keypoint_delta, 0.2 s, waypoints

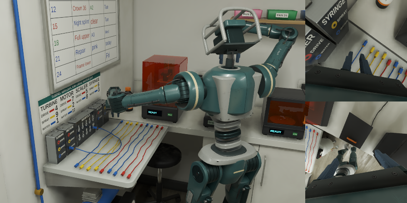R 461 345 1758, 0 100 0, 91 0 42, 110. L -218 689 1731, -5 87 50, 99 0 11, 22. Base. Camera 773, 1 33 95, 100 -2 0

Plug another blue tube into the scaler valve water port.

R500500500 L500508525527500490528500510
